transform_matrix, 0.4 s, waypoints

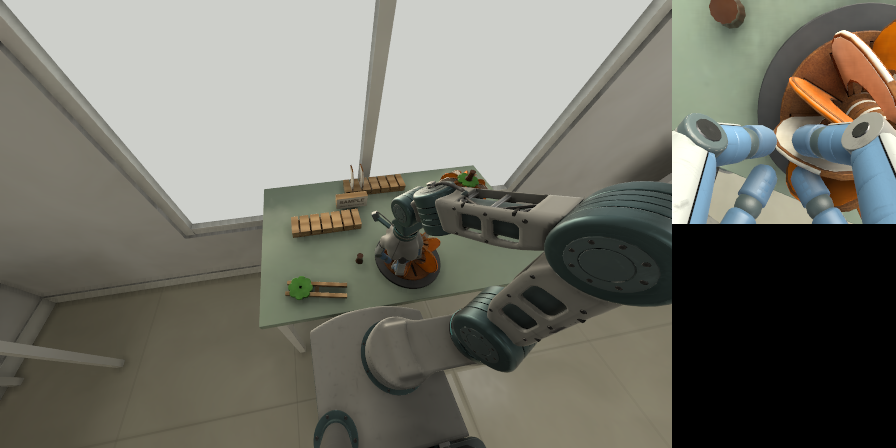R 303 -92 105, 3 -8 -100, -25 -97 7, 23, tips 0 -21 157, 22 0 157, 0 21 158, -21 0 157. Base. Camera 13 150 725, 59 -11 -80, -18 -98 0
matrix: 0.968 -0.249 0.030 0.303 -0.246 -0.966 -0.082 -0.092 0.050 0.072 -0.996 0.105; gripper: 0.023; thumb: 0.000 -0.021 0.157; index: 0.022 0.000 0.157; middle: 0.000 0.021 0.158; ring: -0.021 0.000 0.157
base: 0.000 0.000 0.000

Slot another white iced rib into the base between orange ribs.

matrix: 0.968 -0.249 0.031 0.333 -0.246 -0.966 -0.082 -0.092 0.051 0.072 -0.996 0.159; gripper: 0.025; thumb: 0.000 -0.022 0.157; middle: 0.000 0.022 0.158; ring: -0.022 0.000 0.157
